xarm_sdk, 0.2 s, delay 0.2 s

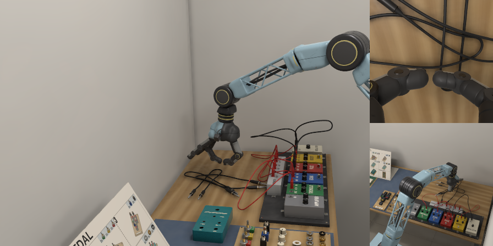R 843 -115 70, 12 -2 -99, 99 -3 12, 5, tips 0 -16 158, 30 124 157, 0 12 159, -30 120 161. Base. Camera 241 1500 722, 41 -87 -27, -91 -41 -5
arm.set_servo_cartesian([843.4, -115.0, 70.3, 173.3, 0.7, 88.0])
arm.set_gripper_position(26)
arm.move_thumb(0.0, -16.2, 157.6)
arm.move_index(30.3, 123.8, 157.5)
arm.move_middle(0.0, 11.8, 158.8)
arm.move_ring(-30.3, 120.0, 161.2)
base.move(0.0, 0.0, 0.0)

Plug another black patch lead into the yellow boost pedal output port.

arm.set_servo_cartesian([820.0, -75.8, 63.4, 173.1, 0.5, 120.0])
arm.set_gripper_position(34)
arm.move_thumb(0.0, -16.1, 158.3)
arm.move_index(30.3, 124.8, 157.2)
arm.move_middle(0.0, 13.7, 160.6)
arm.move_ring(-30.3, 124.9, 157.2)
